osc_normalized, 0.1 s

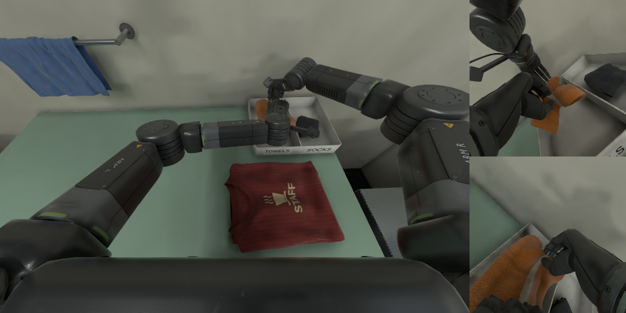R 683 -173 115, 6 1 -100, 97 22 6, 5, tips 17 40 123, 21 61 126, 3 60 126, -12 54 122, -28 56 109. L 559 -177 130, 47 -11 -88, -85 22 -48, 6, tips 18 -41 122, 21 -63 126, 4 -62 126, -12 -56 122, -27 -57 109. Base. Head 0 54. Camera 84 -2 574, 55 0 -84, 0 -100 0

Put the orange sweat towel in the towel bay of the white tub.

[0.000, 0.001, 0.039, 0.000, 0.000, 0.000, 1.00, 0.000, 0.000, 0.000, 0.000, 0.000, 0.000, 0.000, 0.000, 0.000, 0.000, 0.000, 0.000, 0.000, -0.006, 0.000, -0.001, -0.001, 0.034, 0.000, 0.000, 0.000, 1.00, 0.000, 0.000, 0.000, 0.000, 0.000, 0.000, 0.000, 0.000, 0.000, 0.000, 0.000, 0.000, 0.000, 0.000, 0.000, 0.000, 0.000, 0.000, 0.000, 0.000]
